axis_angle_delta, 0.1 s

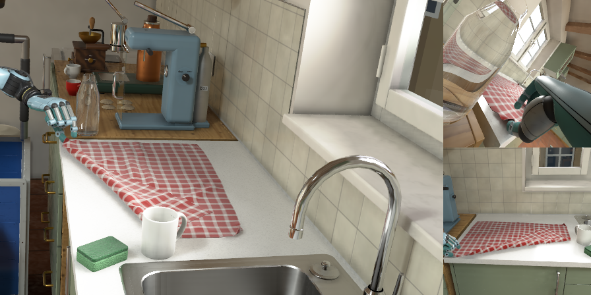R 360 403 32, 45 37 -81, 62 52 58, 17, tips 18 31 148, 18 80 150, 8 51 88, -12 48 78, -26 46 71. Camera 2249 284 711, -89 30 -34, 28 95 11

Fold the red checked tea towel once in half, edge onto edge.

position: 0.1 0.0 0.0; rotation: 0.82 -0.35 0.45 0.2; gripper: 1.7; thumb: 0.0 0.0 0.0; index: 0.0 0.0 0.0; middle: 0.0 0.0 0.0; ring: 0.0 0.0 0.0; little: 0.0 0.0 0.0
